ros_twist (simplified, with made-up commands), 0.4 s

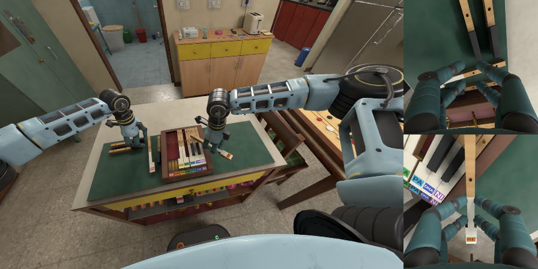R 422 -130 908, -1 -1 -100, 67 -74 0, 7, tips 18 -12 130, 19 12 130, -19 12 130, -19 -11 130. L 534 183 883, -1 -1 -100, 96 -27 0, 16, tips 19 16 132, 19 -16 131, -19 -16 131, -19 17 131. Base. Camera 129 -16 1375, 62 -13 -78, -20 -98 0

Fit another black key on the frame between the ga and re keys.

right_twist: {linear: {x: 0.059, y: 0.270, z: -0.010}, angular: {x: 0.00, y: -0.01, z: -1.18}}
right_gripper: {position: 0.000}
right_thumb: {thumb_x: 0.000, thumb_y: 0.000, thumb_z: 0.000}
right_index: {index_x: 0.000, index_y: -0.002, index_z: 0.000}
right_middle: {middle_x: 0.000, middle_y: 0.000, middle_z: 0.000}
right_ring: {ring_x: 0.000, ring_y: 0.000, ring_z: 0.000}
left_twist: {linear: {x: 0.026, y: 0.058, z: -0.001}, angular: {x: 0.00, y: 0.00, z: 0.42}}
left_gripper: {position: 0.016}
left_thumb: {thumb_x: 0.000, thumb_y: 0.000, thumb_z: 0.000}
left_index: {index_x: 0.000, index_y: 0.000, index_z: 0.000}
left_middle: {middle_x: 0.000, middle_y: 0.000, middle_z: 0.000}
left_ring: {ring_x: 0.000, ring_y: 0.000, ring_z: 0.000}
cmd_vel: {linear: {x: 0.000, y: 0.000}, angular: {z: 0.000}}
